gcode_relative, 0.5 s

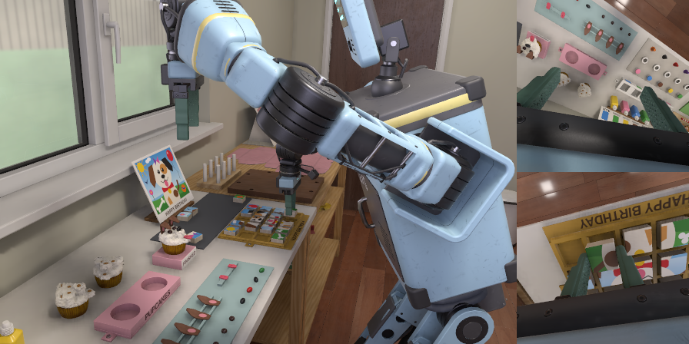R 264 -354 48, -5 1 -100, 30 95 -1, 36. L 504 203 437, 0 0 -100, 0 100 0, 110. Base. Camera 365 1017 605, 1 -95 -30, -100 -1 2

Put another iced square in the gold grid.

T1 G91 G1 X-1.2 Y-0.1 Z-13.9 A0.0 B0.0 C0.2 S34.3
